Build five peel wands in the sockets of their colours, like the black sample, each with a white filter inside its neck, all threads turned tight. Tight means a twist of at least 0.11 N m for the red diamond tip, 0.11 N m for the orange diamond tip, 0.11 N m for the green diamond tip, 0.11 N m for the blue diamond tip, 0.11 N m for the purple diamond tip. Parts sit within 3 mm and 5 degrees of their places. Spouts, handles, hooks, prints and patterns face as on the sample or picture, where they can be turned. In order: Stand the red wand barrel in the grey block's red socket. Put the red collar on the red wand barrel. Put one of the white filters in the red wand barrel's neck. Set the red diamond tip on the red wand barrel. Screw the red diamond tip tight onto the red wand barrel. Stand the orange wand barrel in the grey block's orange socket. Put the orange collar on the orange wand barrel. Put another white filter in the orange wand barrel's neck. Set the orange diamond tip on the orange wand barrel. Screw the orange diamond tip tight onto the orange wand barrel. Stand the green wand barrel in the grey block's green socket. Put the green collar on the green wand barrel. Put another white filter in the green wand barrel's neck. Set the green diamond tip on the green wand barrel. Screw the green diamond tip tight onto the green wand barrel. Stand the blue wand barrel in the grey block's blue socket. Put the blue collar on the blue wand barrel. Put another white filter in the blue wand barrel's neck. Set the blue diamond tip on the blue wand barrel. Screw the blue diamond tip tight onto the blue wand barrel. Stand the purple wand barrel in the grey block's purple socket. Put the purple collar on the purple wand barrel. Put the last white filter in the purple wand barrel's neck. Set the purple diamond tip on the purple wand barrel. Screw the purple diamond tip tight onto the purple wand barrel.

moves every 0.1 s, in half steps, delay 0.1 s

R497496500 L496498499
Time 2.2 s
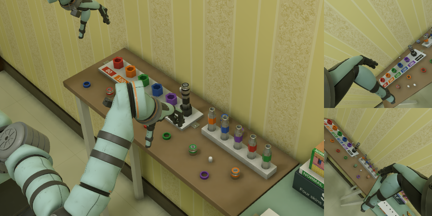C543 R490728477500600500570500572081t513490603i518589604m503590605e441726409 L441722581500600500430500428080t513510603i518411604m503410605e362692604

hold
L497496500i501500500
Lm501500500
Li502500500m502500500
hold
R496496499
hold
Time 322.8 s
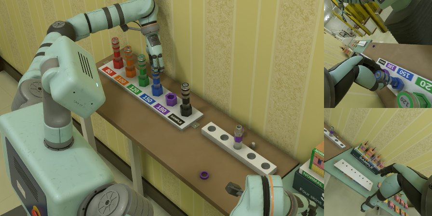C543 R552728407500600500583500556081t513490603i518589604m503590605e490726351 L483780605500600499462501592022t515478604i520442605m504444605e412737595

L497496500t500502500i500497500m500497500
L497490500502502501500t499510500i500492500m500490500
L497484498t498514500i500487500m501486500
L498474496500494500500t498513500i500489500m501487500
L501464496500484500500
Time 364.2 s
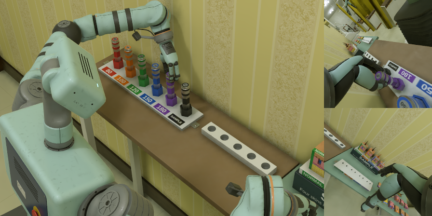C543 R552728407500600500583500556081t513490603i518589604m503590605e490726351 L495778591500600500452500588021t513479605i520445606m506445605e416736595

L496500499500464500500t500502500i500497500m500497500
L497498500500444500500t500503500i500497500m500497500
L497496500500420500500t500504500i499494500m500495500
L496498499500402500500t500502500e436462499
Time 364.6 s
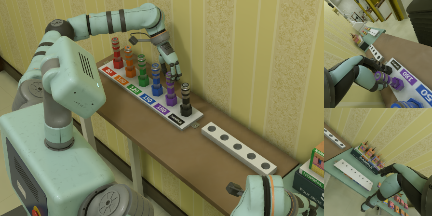C543 R552728408500600500583500556081t513490603i518589604m503590605e490726351 L495778591500600500431500573026t512481605i520442606m506442605e409735596

L496498499500396500500
L498496499501394498500i500499500
L500496497501394498500
L498496499498394499500
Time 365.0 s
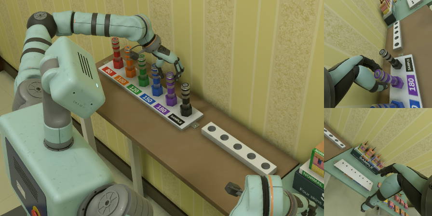C543 R552728407500600500583500556081t513490603i518589604m503590605e490726351 L494779592499600500400499504033t512483605i520438606m506438605e399727595

L500498500501392498500
L500496500503392500500
L499496502501392498500
L499496502502392501500
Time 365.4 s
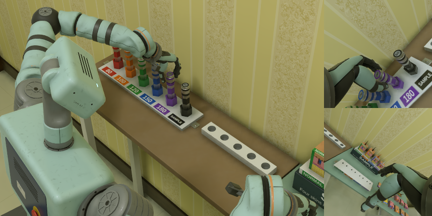C543 R552728408500600500583500556081t513490603i518589604m503590605e491726352 L494779591500600500427500431033t512483605i520438606m506438605e405723594

L500496500502392501500e599470479
L498496499502396501500
L497496500503416502500
L497496500502438504500
